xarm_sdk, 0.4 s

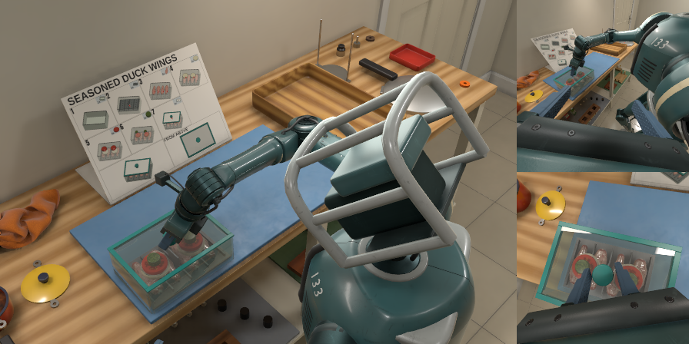R 514 -119 975, 47 3 -88, 5 -100 -1, 42. L 236 238 1191, 19 -90 -39, -97 -10 -24, 110. Base. Camera -9 576 1921, 30 -68 -66, -91 -41 0
right.set_servo_cartesian([513.9, -118.9, 974.9, -179.6, -28.1, 2.8])
right.set_gripper_position(327)
left.set_servo_cartesian([236.1, 238.0, 1191.4, -148.3, -63.0, -113.1])
left.set_gripper_position(850)
base.move(0.0, 0.0, 0.0)

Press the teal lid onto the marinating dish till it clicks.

right.set_servo_cartesian([508.4, -119.1, 990.6, -179.7, -28.0, 2.8])
right.set_gripper_position(592)
left.set_servo_cartesian([236.2, 238.0, 1190.9, -148.4, -63.0, -113.0])
base.move(0.0, -0.1, 0.0)
